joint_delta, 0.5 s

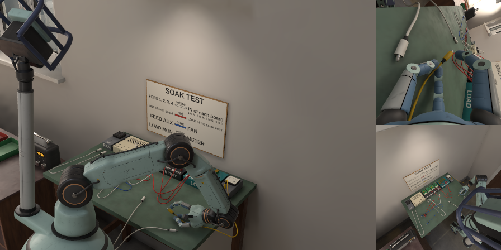R joints 46 61 86 39 90 -107, 330 -179 24, -6 90 -43, 85 27 46, 27, tips 0 -8 147, 40 23 149, -8 5 147. Torso joints 262. Base. Camera -752 -960 1131, 74 51 -45, 58 -81 3

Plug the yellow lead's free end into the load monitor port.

R500500500500500500483t500501499i482490500m503498498 B500500500
